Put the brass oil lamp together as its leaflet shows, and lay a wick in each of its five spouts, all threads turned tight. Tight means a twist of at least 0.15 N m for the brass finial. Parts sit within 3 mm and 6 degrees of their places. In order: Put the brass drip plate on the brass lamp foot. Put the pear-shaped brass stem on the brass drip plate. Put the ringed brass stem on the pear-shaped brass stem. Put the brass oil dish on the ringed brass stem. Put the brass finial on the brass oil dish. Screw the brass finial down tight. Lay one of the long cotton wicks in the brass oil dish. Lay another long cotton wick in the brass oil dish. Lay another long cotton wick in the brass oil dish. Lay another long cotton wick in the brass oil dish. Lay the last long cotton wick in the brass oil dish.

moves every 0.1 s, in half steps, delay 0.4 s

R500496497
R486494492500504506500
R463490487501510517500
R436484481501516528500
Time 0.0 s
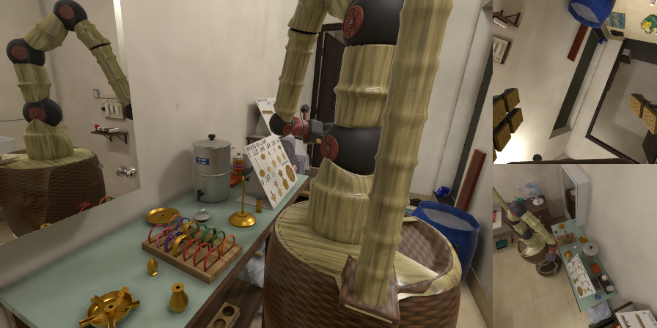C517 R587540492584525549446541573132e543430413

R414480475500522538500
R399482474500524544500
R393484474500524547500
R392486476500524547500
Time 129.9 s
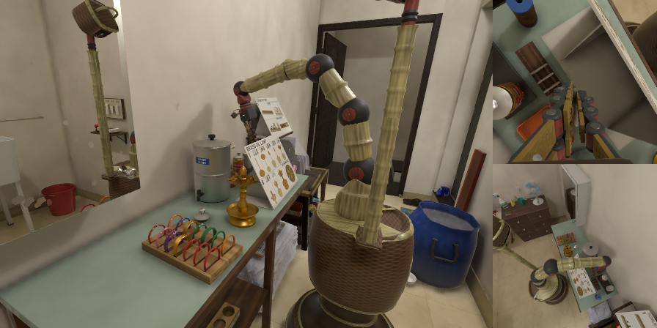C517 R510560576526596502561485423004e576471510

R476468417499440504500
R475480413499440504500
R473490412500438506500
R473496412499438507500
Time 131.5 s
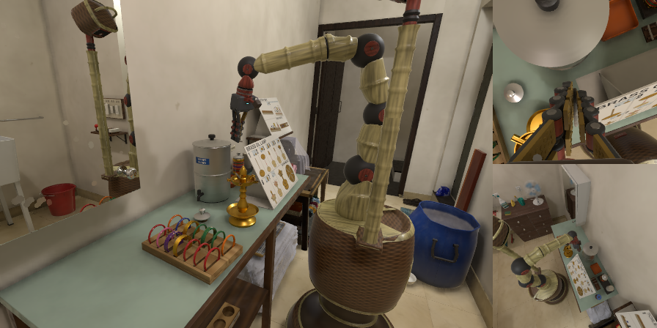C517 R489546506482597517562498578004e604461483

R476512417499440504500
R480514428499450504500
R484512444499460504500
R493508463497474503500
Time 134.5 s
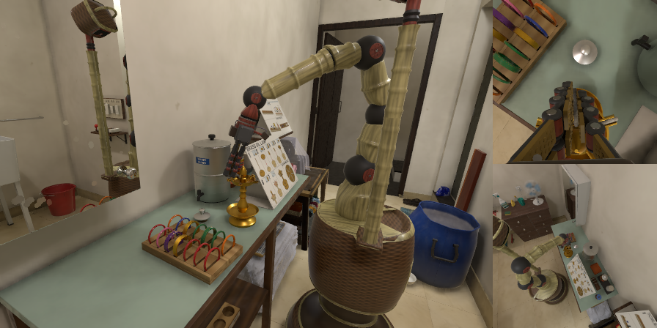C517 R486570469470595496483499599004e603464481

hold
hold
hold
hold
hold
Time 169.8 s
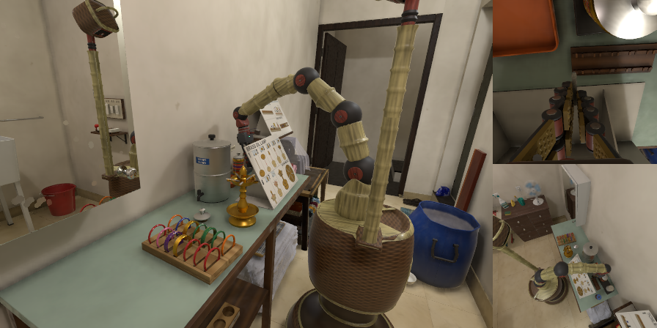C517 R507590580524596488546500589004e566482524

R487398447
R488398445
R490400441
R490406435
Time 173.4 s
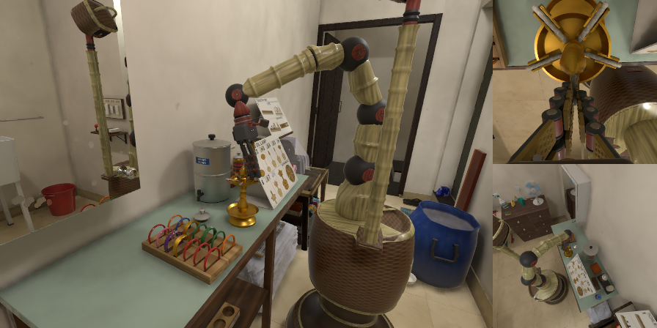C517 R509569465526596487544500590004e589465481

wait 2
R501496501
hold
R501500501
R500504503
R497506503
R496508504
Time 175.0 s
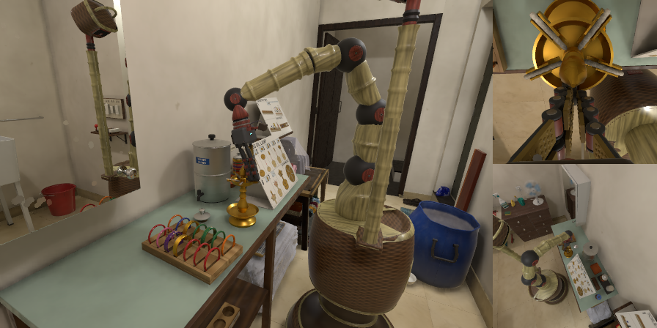C517 R508572465527596487544500590004e587466481

hold
hold
R510478498
R517458497502498504500
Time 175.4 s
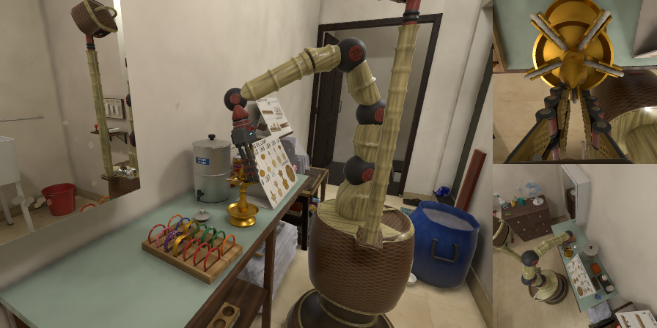C517 R508572466526596487544500590014e587466481

R524446501503494517500
R530448506505490532500
R539446514506486544500
R544442520507484551540
R547442525510482553540
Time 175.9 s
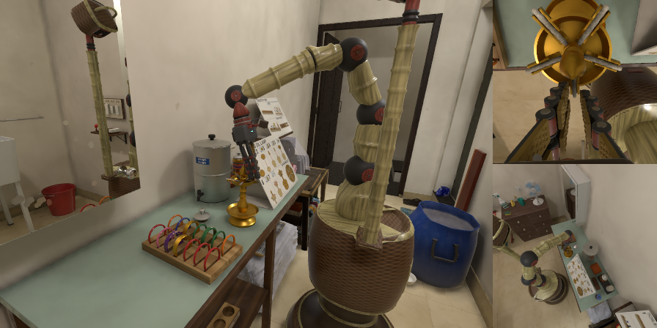C517 R509567465524596488544501590014e594464481

R547444525510482553540e673518520
R543450524507484548540
R535456522507486539540
R526470516506490528540
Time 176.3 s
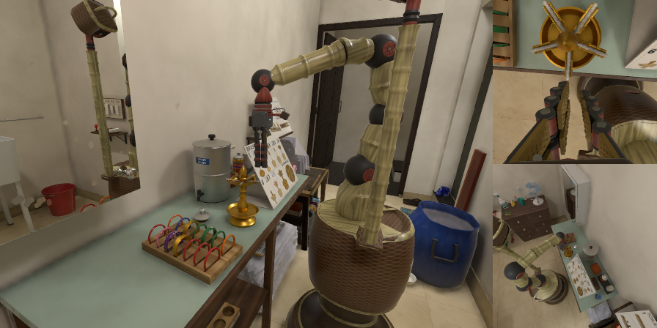C517 R517556468493600493533509594014e628463484

R519478509503494520540
R509488505502498510540
R503494503500500503540
R501496501501500499538
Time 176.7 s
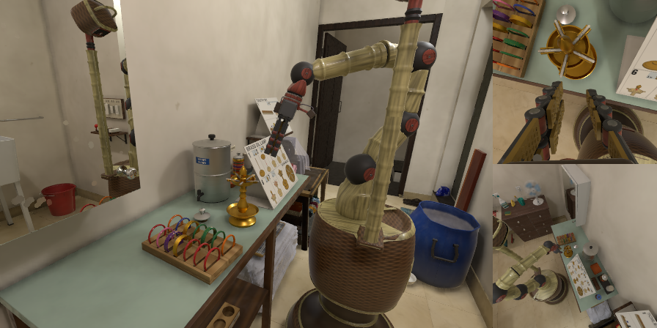C517 R525547473462592496518512598040e656469487

R501496501
R501496501500500500500
R501498501
hold
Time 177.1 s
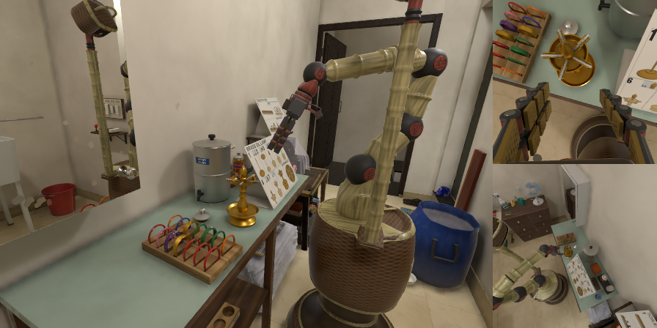C517 R526545473456590496516512598075e660471488

hold
hold
hold
hold
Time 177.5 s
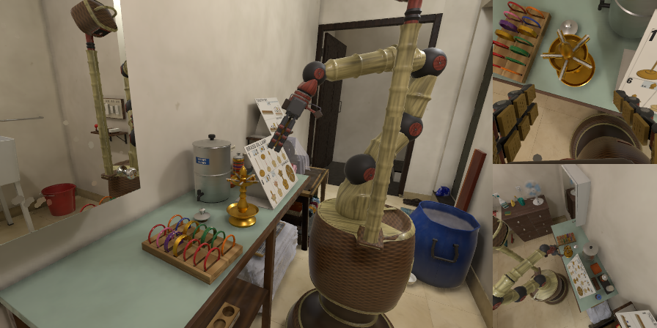C517 R526545473456590496516512598100e660471488

hold
hold
hold
hold
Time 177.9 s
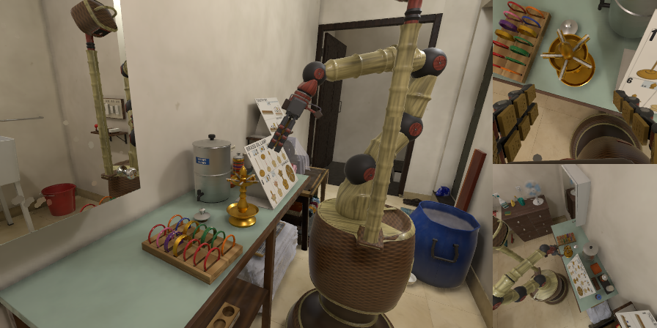C517 R526545473456590496516512598100e660471488

hold
hold
hold
hold
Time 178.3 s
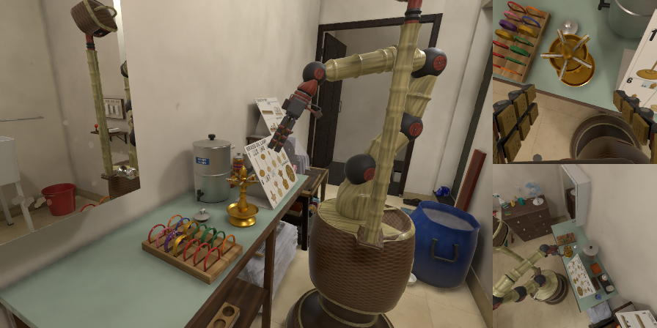C517 R526545473456590496516512598100e660471488

done
